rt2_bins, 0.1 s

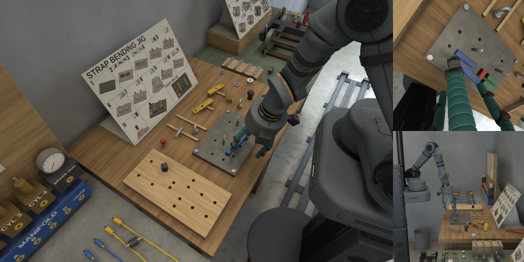R 334 -15 77, 20 -10 -97, 91 -34 22, 82. Base. Camera 298 487 741, 25 -58 -77, -93 -37 -2

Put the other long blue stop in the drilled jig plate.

0 127 124 125 126 128 132 110 128 128 128
